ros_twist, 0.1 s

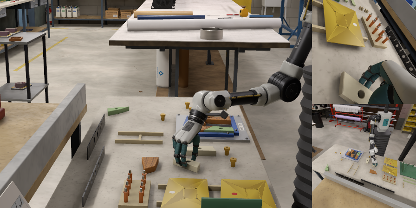R 518 -253 805, 0 0 -100, 95 30 0, 39, tips 15 18 124, 24 72 125, 6 72 125, -10 40 65, -21 39 59. Base. Camera 1420 1152 1473, -46 -84 -27, -88 48 1

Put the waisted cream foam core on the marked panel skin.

twist: {linear: {x: -0.052, y: -0.066, z: 0.112}, angular: {x: 0.01, y: 0.01, z: 0.22}}
gripper: {position: 0.036}
thumb: {thumb_x: 0.000, thumb_y: 0.000, thumb_z: 0.000}
index: {index_x: 0.000, index_y: 0.000, index_z: 0.000}
middle: {middle_x: 0.000, middle_y: 0.000, middle_z: 0.000}
ring: {ring_x: 0.000, ring_y: 0.000, ring_z: 0.000}
little: {little_x: 0.000, little_y: 0.000, little_z: 0.000}
cmd_vel: {linear: {x: 0.000, y: 0.000}, angular: {z: 0.00}}
